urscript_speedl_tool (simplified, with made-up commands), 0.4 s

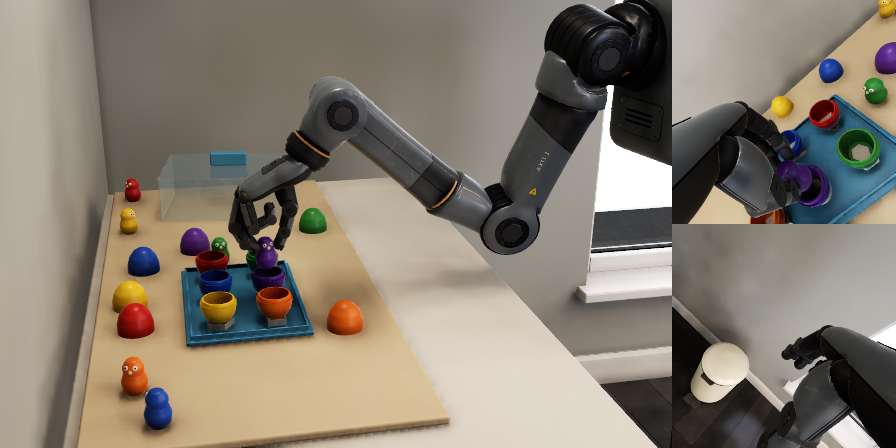R 608 396 1736, 0 100 0, -36 0 93, 96, tips 17 -13 122, 29 106 123, 6 107 125, -18 107 121. L -104 458 1184, 0 100 -1, 99 0 12, 20, tips 17 -28 123, 25 -66 124, 6 -64 125, -13 -42 57. Base. Camera 1386, 0 34 94, 100 1 0

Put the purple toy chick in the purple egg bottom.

right: speedl(in_tool([0.000, 0.000, 0.000, 0.00, 0.00, 0.00]), a=5)
right: rq_move(0)
right: set_thumb([0.000, 0.000, 0.000])
right: set_index([0.000, 0.000, 0.000])
right: set_middle([0.000, 0.000, 0.000])
right: set_ring([0.000, 0.000, 0.000])
left: speedl(in_tool([0.000, 0.004, 0.063, 0.08, -0.09, 0.02]), a=5)
left: rq_move(241)
left: set_thumb([0.000, 0.000, 0.000])
left: set_index([0.000, 0.000, 0.000])
left: set_middle([0.000, 0.000, 0.000])
left: set_ring([0.000, 0.000, 0.000])
set_base([0.000, 0.000, 0.000])
